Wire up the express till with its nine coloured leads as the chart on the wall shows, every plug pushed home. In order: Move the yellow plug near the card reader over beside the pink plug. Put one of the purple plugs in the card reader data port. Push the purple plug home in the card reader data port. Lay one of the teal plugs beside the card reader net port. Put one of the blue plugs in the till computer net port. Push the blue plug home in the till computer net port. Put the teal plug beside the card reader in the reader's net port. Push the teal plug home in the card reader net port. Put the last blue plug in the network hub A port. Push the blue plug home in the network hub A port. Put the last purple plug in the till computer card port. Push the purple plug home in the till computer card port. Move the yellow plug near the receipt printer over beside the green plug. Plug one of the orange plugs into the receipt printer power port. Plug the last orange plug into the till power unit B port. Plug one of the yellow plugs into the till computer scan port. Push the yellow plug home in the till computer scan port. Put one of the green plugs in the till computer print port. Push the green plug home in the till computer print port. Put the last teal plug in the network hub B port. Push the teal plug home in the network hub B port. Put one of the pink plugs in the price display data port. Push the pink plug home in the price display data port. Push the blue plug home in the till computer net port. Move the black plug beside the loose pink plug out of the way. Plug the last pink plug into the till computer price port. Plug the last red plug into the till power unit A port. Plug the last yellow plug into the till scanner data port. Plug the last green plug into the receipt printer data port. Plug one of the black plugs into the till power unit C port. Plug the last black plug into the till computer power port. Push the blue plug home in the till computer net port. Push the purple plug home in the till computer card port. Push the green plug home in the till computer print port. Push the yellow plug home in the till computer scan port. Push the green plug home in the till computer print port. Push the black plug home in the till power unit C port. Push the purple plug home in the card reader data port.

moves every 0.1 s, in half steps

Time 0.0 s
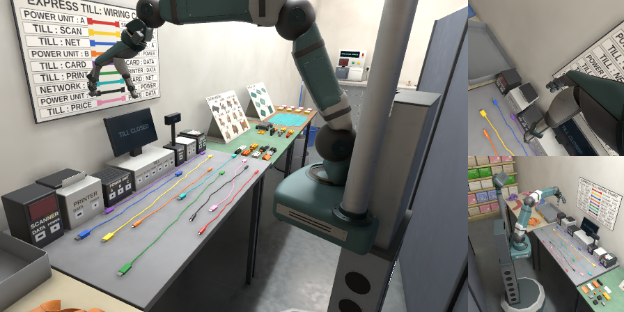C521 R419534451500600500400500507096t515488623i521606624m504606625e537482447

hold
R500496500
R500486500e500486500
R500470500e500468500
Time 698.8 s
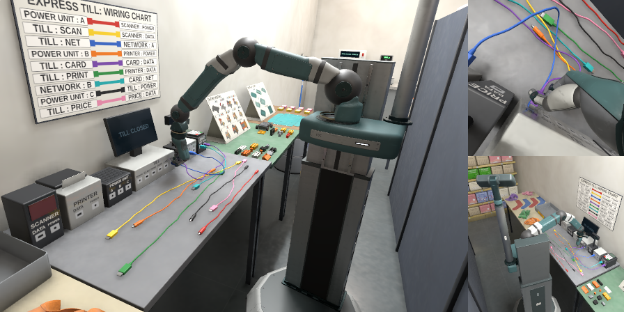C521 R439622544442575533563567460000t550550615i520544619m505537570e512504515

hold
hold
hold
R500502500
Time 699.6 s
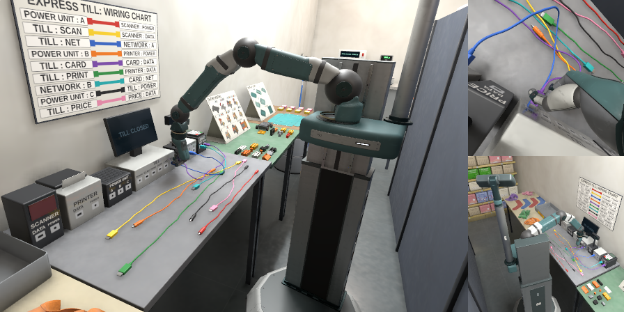C521 R439623544442575533563567460000t551550614i520544619m505537570e512504515

R498510500
R498512500
R498512500
hold
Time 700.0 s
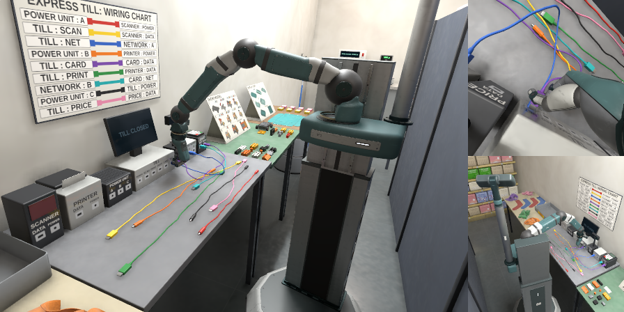C521 R439623544442575533563567460000t551549614i520543618m505537570e511505515

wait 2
R500504500
R500498500
R502492500
R502488500i500502501
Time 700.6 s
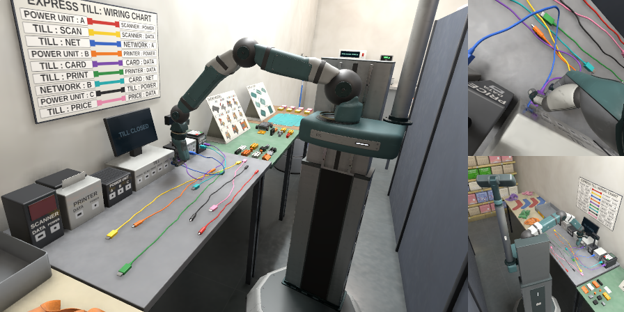C521 R440622544442575533563567460000t551550614i520546619m505537570e512504515

Ri500499500
Ri500497498
R500500498
hold
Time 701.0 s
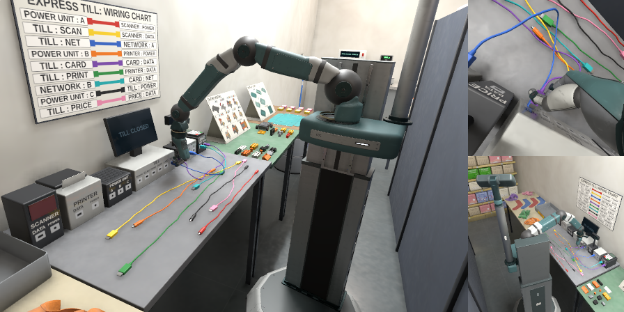C521 R440621544442575533563567460000t551550614i520546620m505537570e512503515

hold
hold
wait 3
Ri500496498
Ri500495497
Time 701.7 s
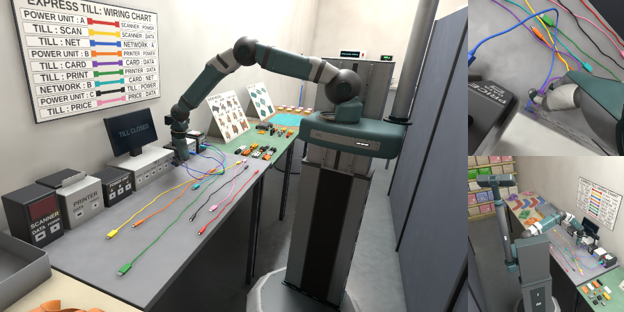C521 R440621544442575533563567460000t551550614i521545619m505537570e512503515

hold
Ri499497498
Rt496503500i499500500
hold
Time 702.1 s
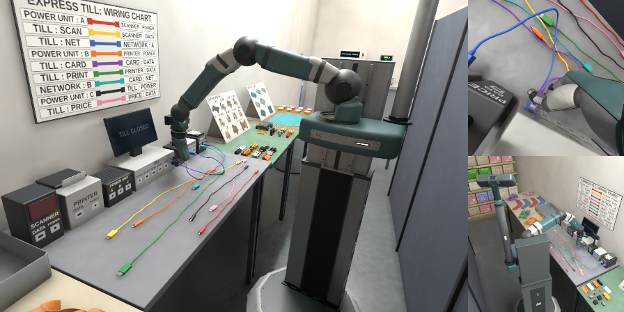C521 R440621544442575533563567460000t552549614i520542617m505537570e512503515

hold
hold
hold
R503496497
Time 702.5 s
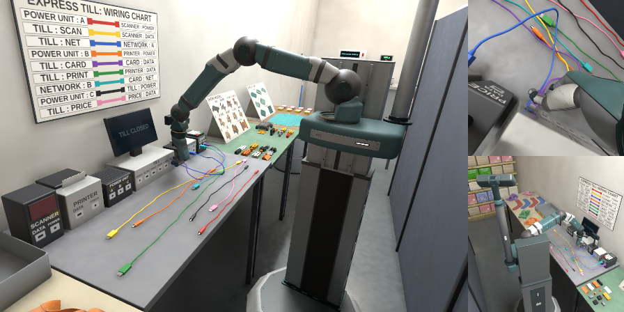C521 R440621544442575533563567460000t551550614i520543618m505537570e512503515

R504492493500500500500
R498494484500500498500
R491502473499498494500
R487506466499496494500
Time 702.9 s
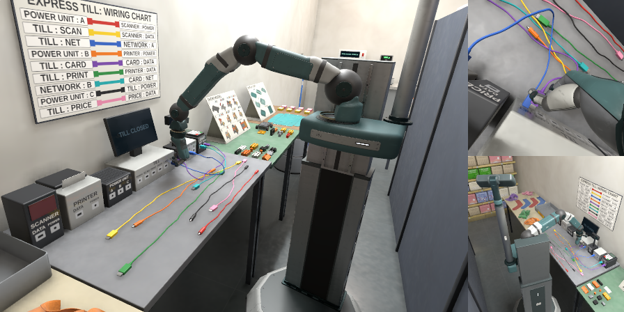C521 R439621540443576533564565460000t551550614i520543618m505537570e511503513

R487506464499496494500
R489508472499498496500
R491512480499500496500
R493518489
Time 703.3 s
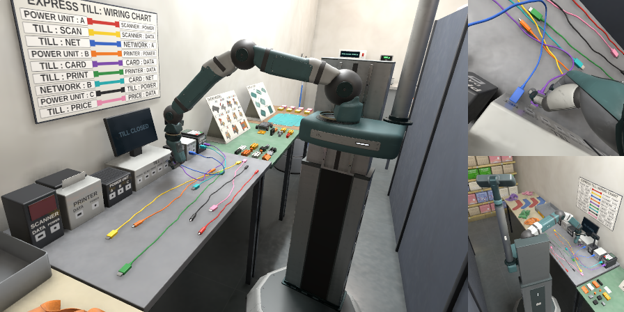C521 R437623534446578531567563460000t551550614i520543618m505537570e510507510

R493520498
R496514501
hold
hold
hold
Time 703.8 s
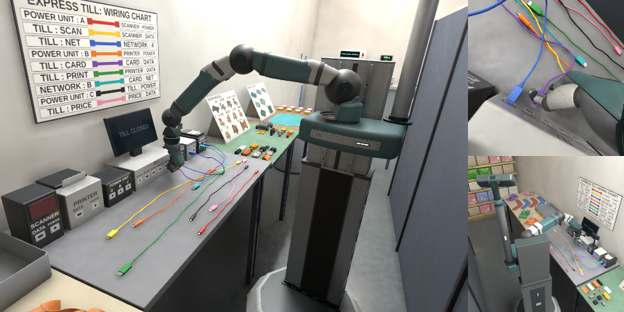C521 R436626534446578531567562460000t551550614i520544618m505537570e509510510

R497498503500498500500
R493498504
hold
R496500501
